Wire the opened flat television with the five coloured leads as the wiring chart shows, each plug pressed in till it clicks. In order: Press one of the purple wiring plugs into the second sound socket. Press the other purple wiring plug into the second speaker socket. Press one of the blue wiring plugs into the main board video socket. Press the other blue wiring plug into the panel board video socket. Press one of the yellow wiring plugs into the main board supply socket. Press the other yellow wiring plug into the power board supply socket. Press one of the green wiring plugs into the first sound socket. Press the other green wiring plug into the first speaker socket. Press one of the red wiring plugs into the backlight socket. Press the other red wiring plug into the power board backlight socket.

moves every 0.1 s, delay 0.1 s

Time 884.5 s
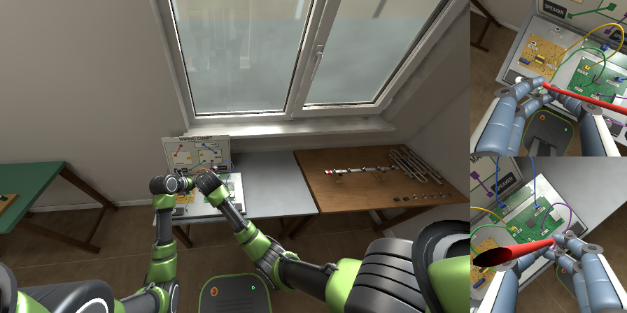C548 R475672355526591532586493450000t500492644i512514647m488497641e532651270 L438672353476591533590509542000t500507642i512486648m488504641e443656249

B510565501
B510564501
B509561501
B508557501
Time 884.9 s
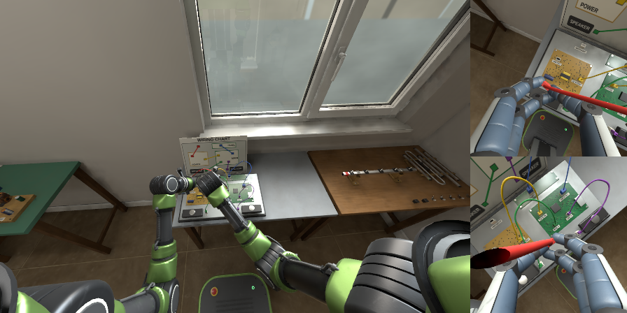C548 R476672355527591532586492450000t500492644i512514647m488497641e536651270 L438672353476591533590509542000t500507642i512486648m488504641e447656248

B507550501
B506542500
B505531500
B503520500
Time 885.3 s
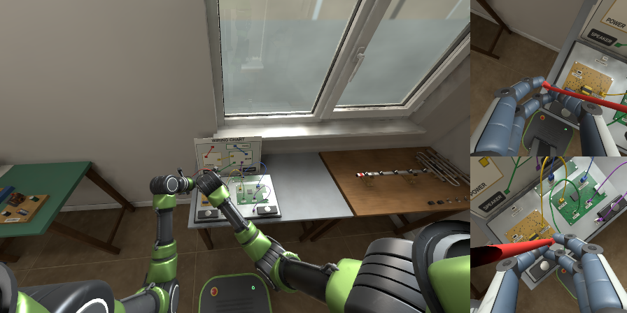C548 R476672355527591532586492450000t500492644i512514647m488497641e535651270 L439672353476591533590508542000t500507642i512486648m488504641e446656249

Ri500465478
hold
hold
hold
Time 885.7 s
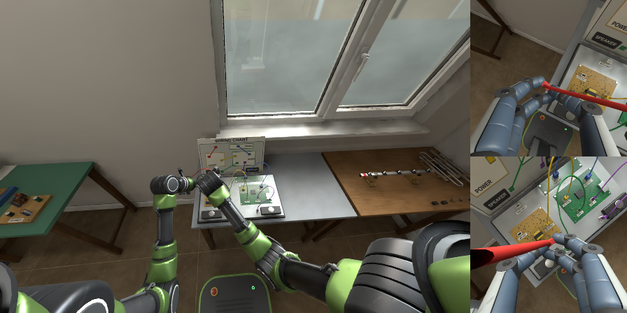C548 R476672355526591532586493450000t500492644i512513647m488496641e532651270 L439672353476591533590509542000t500507642i512486648m488504641e443656249

hold
hold
hold
hold
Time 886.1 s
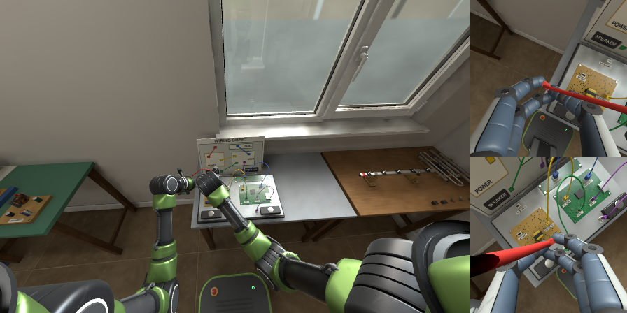C548 R476672355526591532586492450000t500492644i512513647m488496641e532651270 L438672353476591533590509542000t500507642i512486648m488504641e443656249

hold
R501497510 L500505502
R498496522 L498512506
R495502538 L496521511
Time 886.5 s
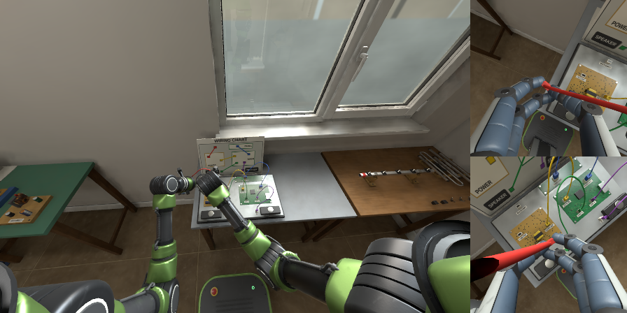C548 R475672358526591532586493450000t500492644i512513647m488496641e531650272 L438673353476591533590509542000t500507642i512486648m488504641e443656249

R493511549500501500500 L496526514500501500500
R492524554 L496527516
R493533553500501500500 L497525517
R494542548 L497520518
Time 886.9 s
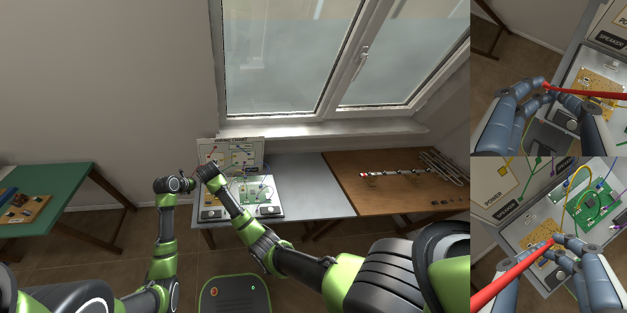C548 R473676371527591531585492449000t500492644i512513647m488496641e527647279 L437681357476591533590509542000t500507642i512486648m488504641e443656250

R495548542 L498515518
R496551534 L498510517
R498551527501500501500 L498507516
R500544519 L499505514
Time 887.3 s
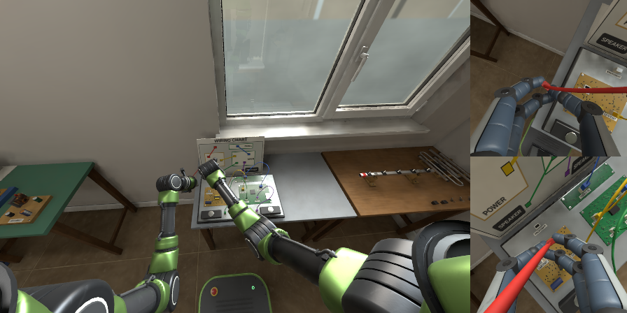C548 R471690384528591530585491448000t500492644i512513647m488496641e523641288 L436686363476591533590509542000t500507642i512486648m488504641e442655254

R502536513 L499504510
R502523507 L500501506
R501512503
L501499501
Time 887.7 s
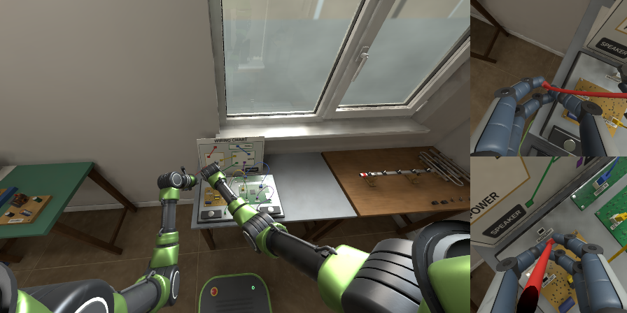C548 R471701389527591531585492448000t500492644i512513647m488496641e522638292 L435687366476591533591509542000t500507642i512486648m488504641e442655257

hold
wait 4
R502499499
hold
hold
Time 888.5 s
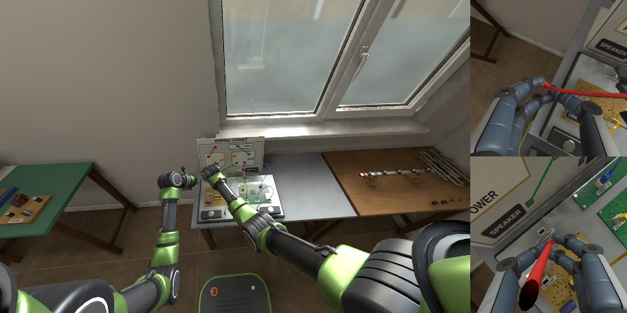C548 R471702389527591531585492448000t500492644i512513647m488496641e522638293 L435687367476591533591509542000t500507642i512486648m488504641e442655257

hold
R501501504499499504500
R502503508498497508500
R502506513497495511500t500521489i500465477
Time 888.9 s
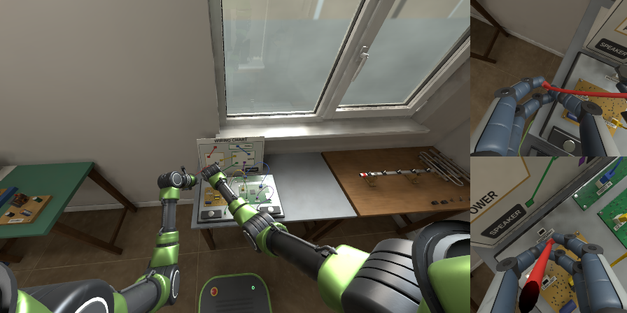C548 R471703389526592531586493449000t500492644i512513647m488496641e522638293 L435687367476591533591509542000t500507642i512486648m488504641e442655257

R502508515497494512500
R502509513497496510500
R501509510
R502508506
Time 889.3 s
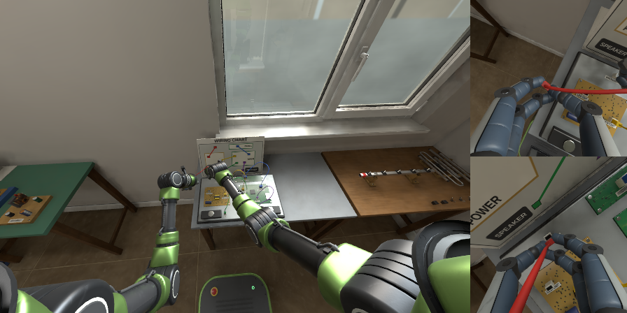C548 R471705394513595528588501453000t500491645i512513646m488496641e524637296 L435687367476591533591509542000t500507642i512486648m488504641e442655257

R502506502
R502503501
R501501502
R499501502
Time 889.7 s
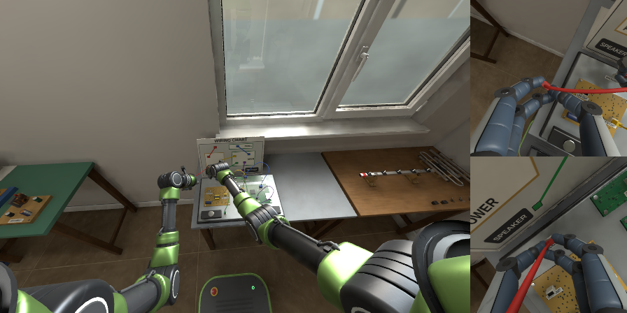C548 R472708395512595528589503454000t500491645i512512646m488495641e524635298 L435687367476591533591509542000t500507642i512486648m488504641e442655257

R498501501
R497501498
R498500496
R499500494
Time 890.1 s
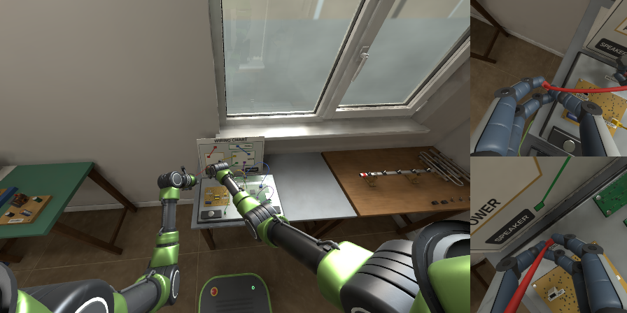C548 R471708395512595528589503454000t500491645i512512646m488495641e523634299 L435687367476591533591509542000t500507642i512486648m488504641e442655257

R502500494
R503500496
R505501498
R505501500
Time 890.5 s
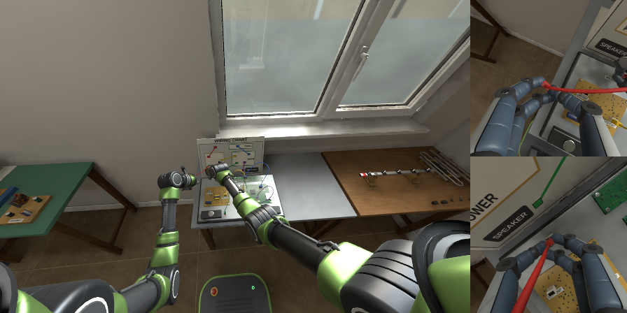C548 R471708394512595528589503454000t500491645i512512646m488495641e524635298 L435687367476591533591509542000t500507642i512486648m488504641e442655257

R504501501
R503501502
R501501503t500523488i500467479
R499501502
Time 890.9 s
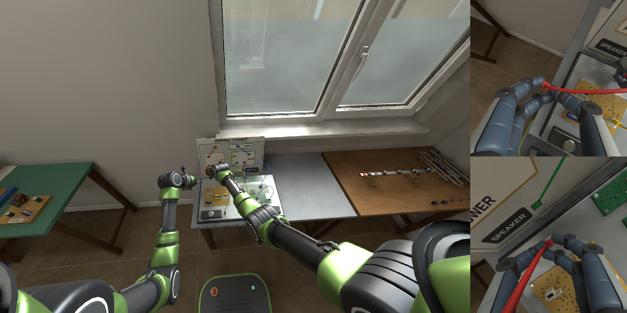C548 R472709395512595528589503454000t500491645i512512646m488495641e524635299 L435687367476591533591509542000t500507642i512486648m488504641e442655257

R498502501
R497502499
R498502497
R499502496
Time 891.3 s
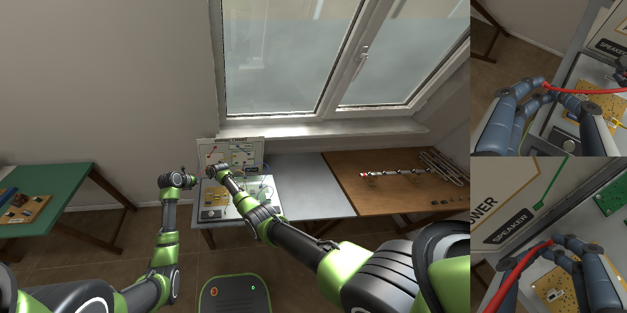C548 R471709396512595528588503454000t500491645i512512646m488495641e523634300 L435687367476591533591509542000t500507642i512486648m488504641e442655258

R501502496
R502503496
R503503497
R503503499
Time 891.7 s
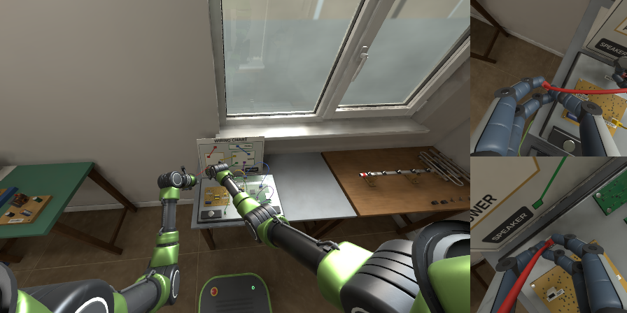C548 R471709395512595528588503454000t500491645i512512645m488495641e523635299 L435687367476591533591509542000t500507642i512486648m488504641e442655258

hold
R502503500500500500500
R501504499
hold
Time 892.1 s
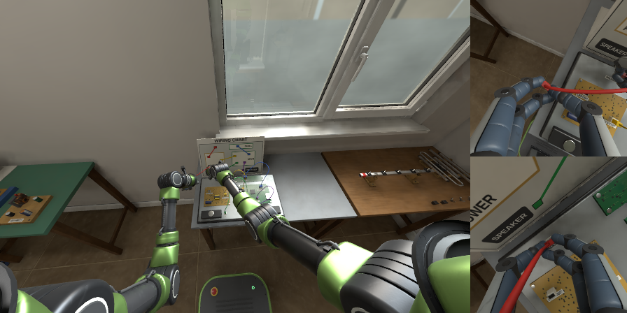C548 R471709395512595528589503454000t500491645i512512645m488495641e523635299 L435687367476591533591509542000t500507642i512486648m488504641e442655258

hold
hold
R502503498500498500500
R503503498500496500500
R504504498
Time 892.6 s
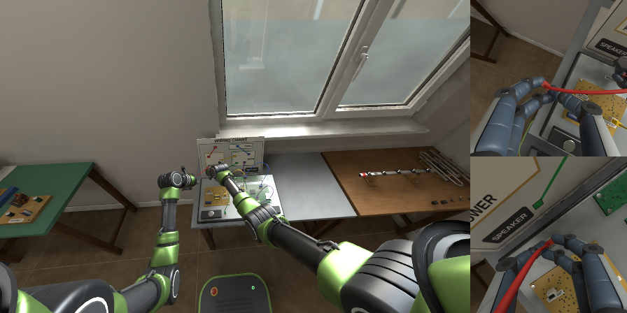C548 R471709395511595529589503455000t500491645i512512645m488495641e523635299 L435687367476591533591509542000t500507642i512486648m488504641e442655258

R504505498
R504507498
R504508498
R504509498t500524487i500468481
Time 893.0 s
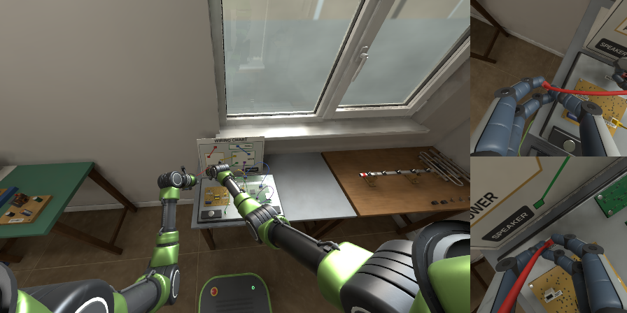C548 R471709395511595530590503457000t500491645i512512645m488495641e524635299 L435687367476591533591509542000t500507642i512486648m488504641e442655258

R504509498
R504509498
hold
hold
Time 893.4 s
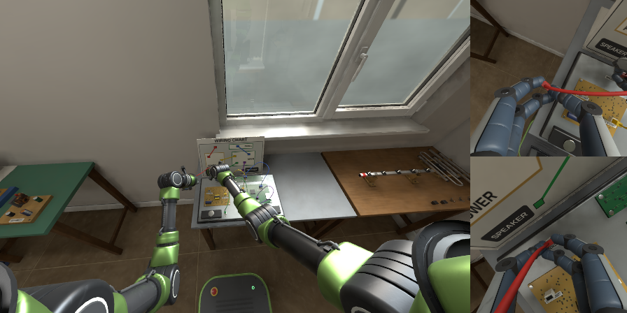C548 R471710396511595530590503457000t500490645i512511645m488495641e524635299 L435687367476591533591509542000t500507642i512486648m488504641e442655258

hold
R504505498
R503502498499501500500
R503499498499502500500
R503497499499503500500
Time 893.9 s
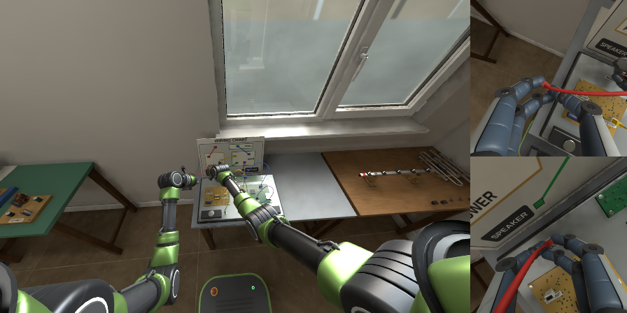C548 R471710395511595530590503457000t500490645i512511645m488495641e524635299 L435687367476591533591509542000t500507642i512486648m488504641e442655258

R502494499 L501499499
R502492499
R502493499500502500500
R501495499
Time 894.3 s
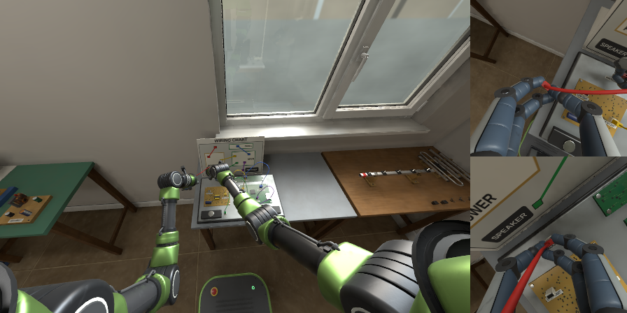C548 R472708395512595529589503455000t500490645i512512645m488495641e524636298 L435687367476591533591509542000t500507642i512486648m488504641e442655257

R500497499500501500500
hold
hold
hold
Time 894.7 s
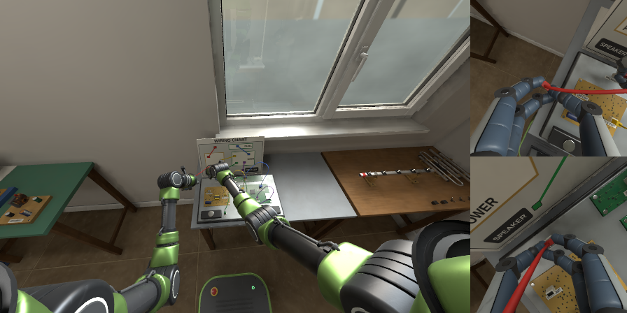C548 R472708395512595528589503454000t500490645i512512645m488495641e524636298 L435687367476591533591509542000t500507642i512486648m488504641e442655257

R502499500499499504500
R503499500499498508500
R504499500498497511500t500525486i500469482
R504500499498497512500
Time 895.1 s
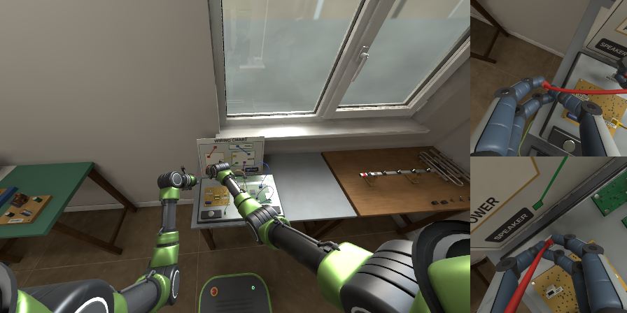C548 R472708395507596528589506455000t500490645i512512645m488495641e526637298 L435687367476591533591509542000t500507642i512486648m488504641e442655257

R502501500
R501501500499499506500
R499501500
R499500498
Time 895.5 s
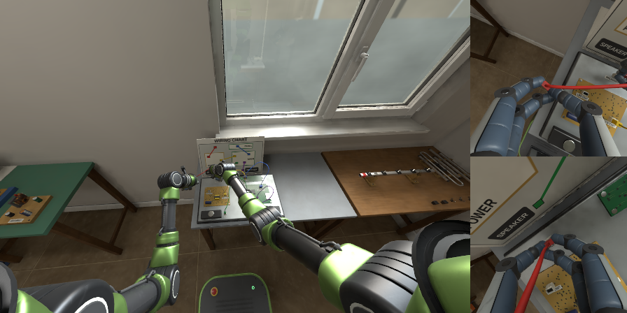C548 R472708395498597526589513456000t500491645i512512645m488495641e528637298 L435687367476591533591509542000t500507642i512486648m488504641e442655257

R500500498
R501500497
R502501497
R503501498
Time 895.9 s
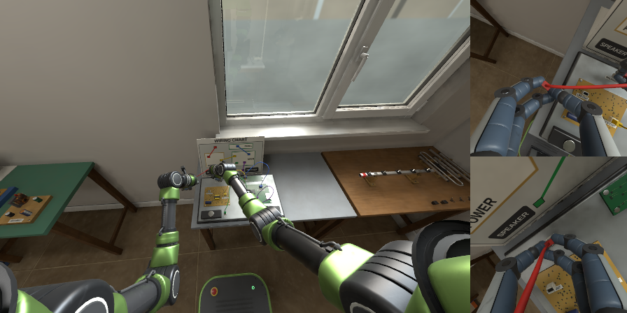C548 R472708395497597526589514456000t500491645i512512645m488495641e528638298 L435687367476591533591509542000t500507642i512486648m488504641e442655257

R503501499
R503501500
R502501501
R501501501
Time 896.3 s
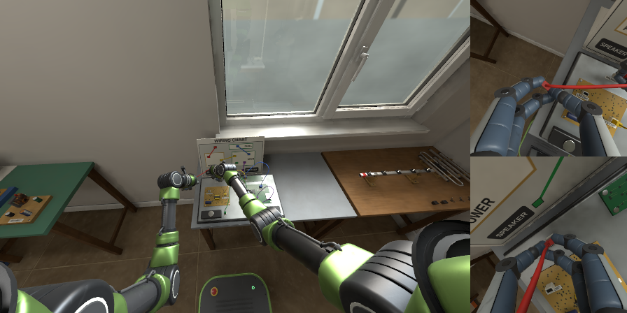C548 R472709395497597526589514456000t500491645i512512645m488495641e528638297 L435687367476591533591509542000t500507642i512486648m488504641e442655257

R500501501
R499502500
R499502499
R499502498
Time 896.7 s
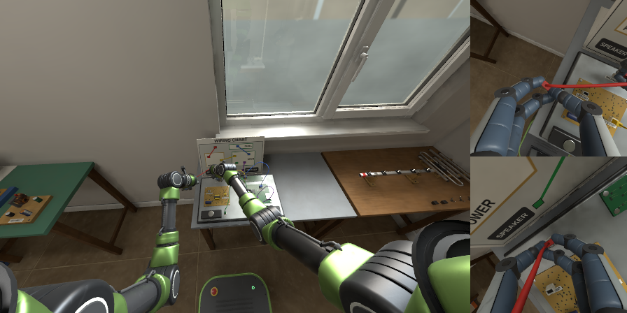C548 R472709395497597526589514456000t500491645i512512645m488495641e528637298 L435687367476591533591509542000t500507642i512486648m488504641e442655258

R500502497
hold
R501502497
R502502498
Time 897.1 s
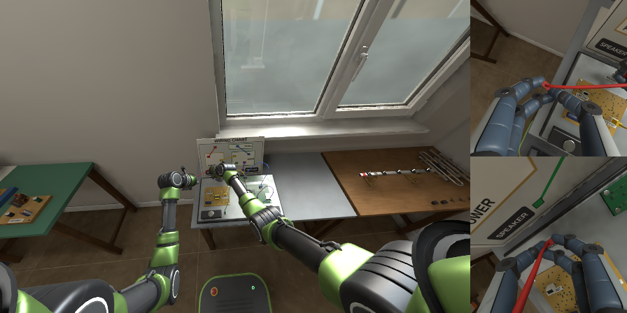C548 R472709395497596526589514456000t500491645i512512645m488495641e528637298 L435687367476591533591509542000t500507642i512486648m488504641e442655257

R502503498
R502503499
hold
R501504500
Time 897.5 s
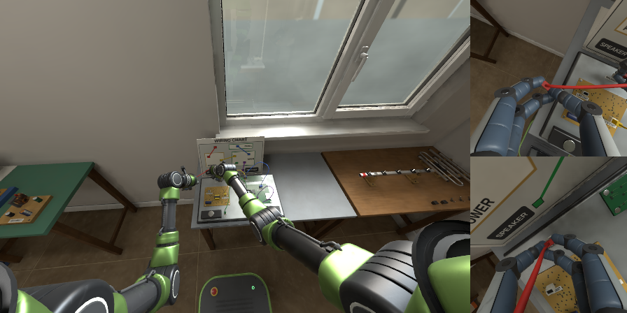C548 R472709395497596526589514456000t500491645i512512645m488495641e528637298 L435687367476591533591509542000t500507642i512486648m488504641e442655258

R501504499
hold
R501504498t500525486i500469483
hold
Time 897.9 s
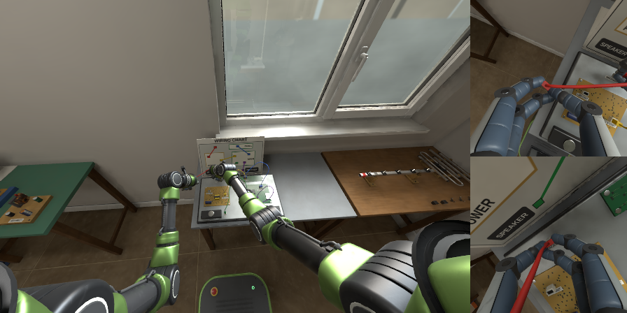C548 R472709395497596526589514456000t500491645i512512645m488495641e528637298 L435687367476591533591509542000t500507642i512486648m488504641e442655258

hold
R501505497
R501506497
R501508497
R501509497
R502509497
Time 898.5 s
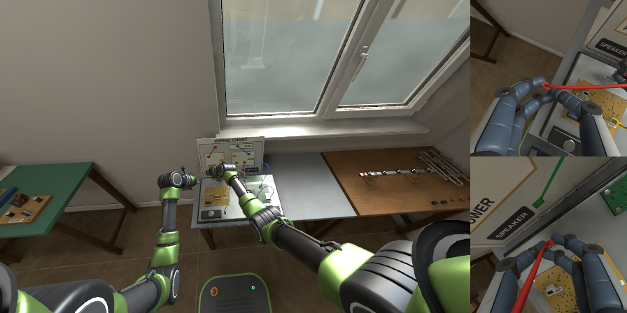C548 R472710395497596527589515456000t500491645i512512645m488495641e528637299 L435687367476591533591509542000t500507642i512486648m488504641e442655258

R502509497
hold
hold
hold
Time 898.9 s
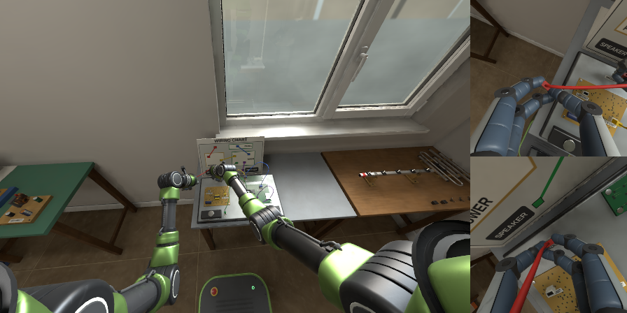C548 R472710395497596527589515456000t500491645i512512645m488495641e528637299 L435687367476591533591509542000t500507642i512486648m488504641e442655258

R501507497
hold
R501508497
R501509497
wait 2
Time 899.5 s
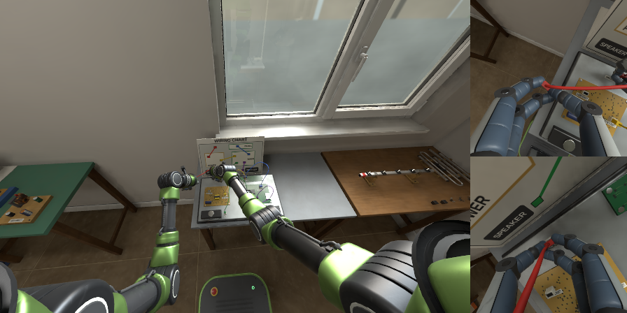C548 R472711396497596527589515456000t500491645i512512645m488495641e527637299 L435687367476591533591509542000t500507642i512486648m488504641e442655258

hold
R502505497t500520490i500476489m500493496
R502502497t500507497i500491497m500498498
R502500497t500499500i500501500m500501500
R501498498t500498500i500502500m500502500
R501498498t500498500i500503500m500503500
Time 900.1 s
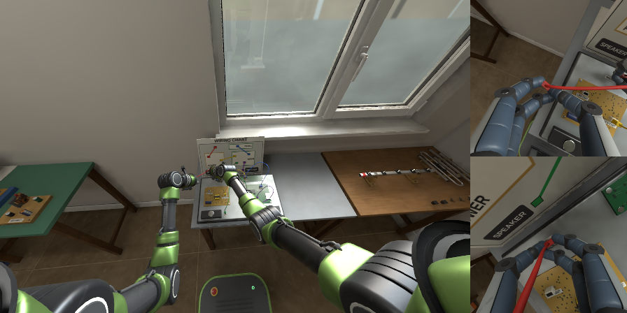C548 R472710395497596526589514456000t500489645i512513645m488496641e528637298 L435687367476591533591509542000t500507642i512486648m488504641e442655258

Rt500497500i500504500m500504500
Rt500489500i500511501m500519504
Rt500488500i500509501m500520505
Rt500493500i500504500m500517504
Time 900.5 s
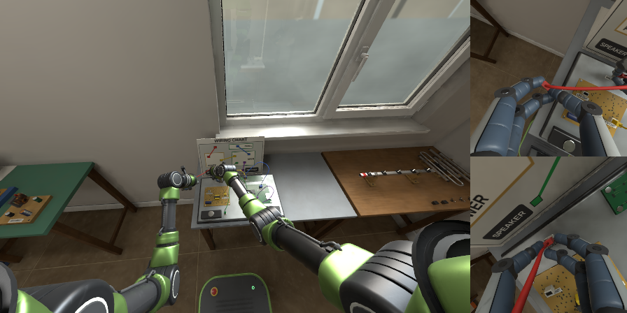C548 R472710394497597526589514456015t500481645i512521646m488507643e528637298 L435687367476591533591509542000t500507642i512486648m488504641e442655257

Ri500499500m500510502
hold
Rm500503501
R501497498
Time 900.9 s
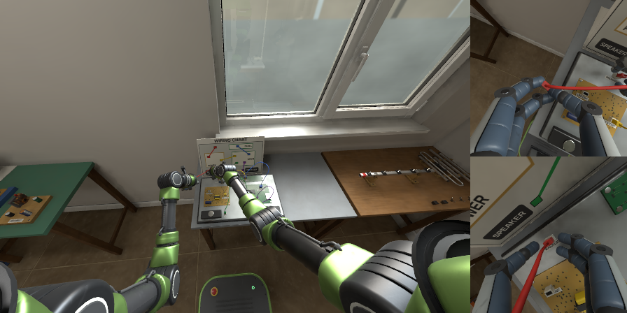C548 R472710394497597526589514456027t500477645i512522646m488520646e528637298 L435687367476591533591509542000t500507642i512486648m488504641e442655257

R503491493
R505482486m500501500
R510472477
R514462471
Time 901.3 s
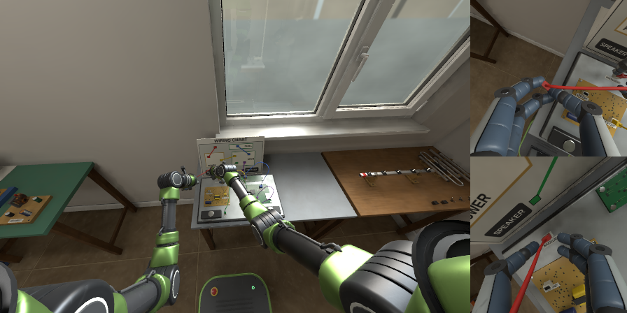C548 R473707391497597526589514456027t500477645i512522646m488521647e530641293 L435687367476591533591509542000t500507642i512486648m488504641e442655257

R516451472
R515442475
R515442478
R514441480499500499500
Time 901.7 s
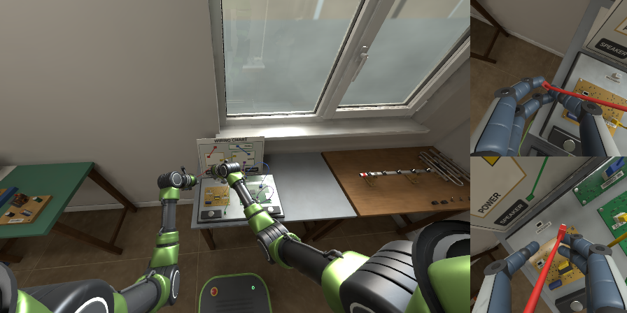C548 R477691384497596526589515457027t500477645i512522646m488521647e535647285 L435687367476591533591509542000t500507642i512486648m488504641e442655258

R515441481501499500500
R518441480503498500500
R525448474506497501500
R532457468507496500500
